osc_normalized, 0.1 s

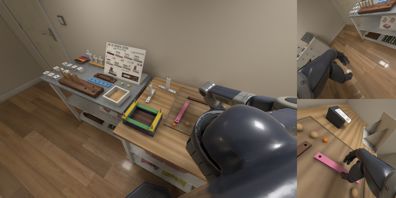R 192 -621 58, -1 0 -100, -88 -48 1, 32, tips 15 23 124, 24 70 125, 7 70 125, -10 40 66, -21 39 60. L 386 409 251, 0 0 -100, -99 -17 0, 32, tips 15 -23 124, 23 -70 125, 7 -70 125, -10 -40 66, -22 -39 59. Base. Head -34 46. Camera 98 -47 651, 57 -39 -72, -56 -83 0

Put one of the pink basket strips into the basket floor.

[-0.002, 0.001, -0.012, 0.000, 0.000, 0.000, 0.34, 0.000, 0.000, 0.000, 0.000, 0.000, 0.000, 0.000, 0.000, 0.000, 0.000, 0.000, 0.000, 0.000, 0.000, 0.000, 0.000, 0.000, 0.000, 0.000, 0.000, 0.000, 0.33, 0.000, 0.000, 0.000, 0.000, 0.000, 0.000, 0.000, 0.000, 0.000, 0.000, 0.000, 0.000, 0.000, 0.000, 0.000, 0.000, 0.000, 0.000, 0.000, 0.000]
